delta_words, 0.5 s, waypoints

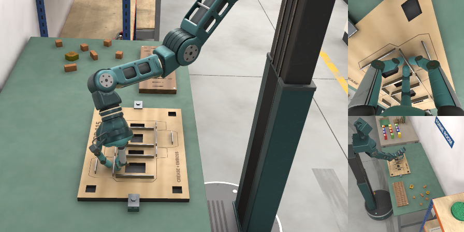R -119 820 879, -1 100 0, -54 0 84, 14, tips 0 -15 152, 14 8 153, -13 7 152. Base. Camera 853, 4 59 81, 100 -6 0

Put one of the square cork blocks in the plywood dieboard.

R left 1 up 36 away 3 tipaway 0 open 13t500491500i507504500m492505500 B500500500
